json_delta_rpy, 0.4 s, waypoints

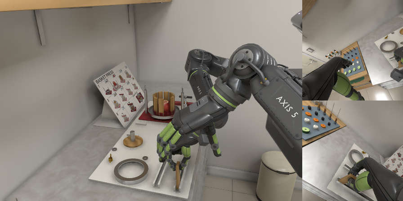R 428 34 107, 0 0 -100, 98 -20 0, 5, tips 15 37 124, 24 57 125, 7 58 125, -10 40 61, -21 39 55. L 405 249 317, 0 -1 -100, -100 -1 0, 96, tips 15 12 123, 21 -106 124, 4 -106 125, -13 -107 122, -28 -104 102. Base. Camera 436 693 626, 10 -92 -39, -99 -10 -4

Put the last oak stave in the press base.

{"right": {"position": {"x": 3.3, "y": -29.2, "z": 40.3}, "rotation": {"roll": 0.3, "pitch": 0.0, "yaw": -4.1}, "grip": 0.00, "thumb": {"thumb_x": 1.8, "thumb_y": 15.8, "thumb_z": -6.0}, "index": {"index_x": -1.6, "index_y": -8.2, "index_z": -2.9}, "middle": {"middle_x": -0.7, "middle_y": -7.9, "middle_z": -3.3}, "ring": {"ring_x": 0.0, "ring_y": 1.0, "ring_z": -3.9}, "little": {"little_x": -0.3, "little_y": 1.0, "little_z": -2.7}}, "left": {"rotation": {"roll": 0.1, "pitch": 0.0, "yaw": 0.0}}}
